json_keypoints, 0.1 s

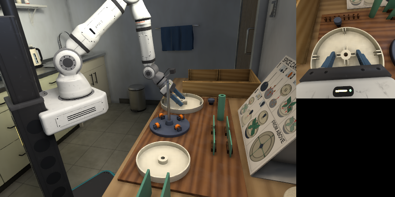R 488 -286 33, 36 -61 -71, -86 -51 0, 68. Base. Camera -226 -860 428, 60 71 -38, 74 -67 -8
{"arm": {"points": [444.8, -213.9, 118.4, 525.8, -264.0, 33.2, 450.2, -309.0, 33.2]}, "base": [0.0, 0.0, 0.000]}

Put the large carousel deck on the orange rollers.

{"arm": {"points": [444.6, -214.2, 118.7, 510.3, -273.5, 33.5, 465.3, -300.3, 33.5]}, "base": [0.1, 0.0, 0.000]}
